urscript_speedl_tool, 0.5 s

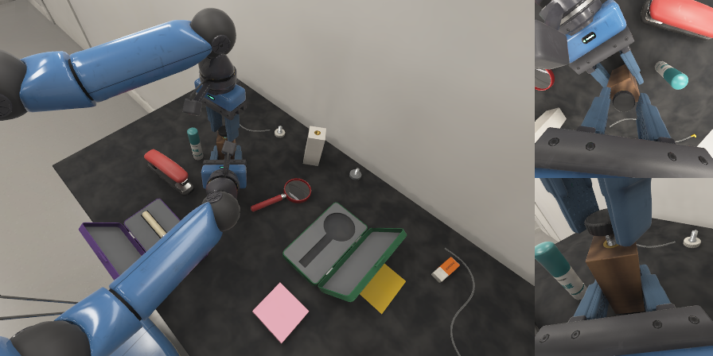R -84 582 488, -4 34 94, 100 0 4, 44. L -83 495 483, 0 100 0, -79 0 61, 38. Base. Camera 619, 2 82 58, 100 -3 0

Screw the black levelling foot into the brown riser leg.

speedl(in_tool([0.000, 0.000, 0.000, 0.00, 0.00, 0.00]), a=5) # right
rq_move(160) # right
speedl(in_tool([-0.001, 0.000, 0.000, 0.00, 0.00, -2.12]), a=5) # left
rq_move(151) # left
set_base([0.000, 0.000, 0.000])
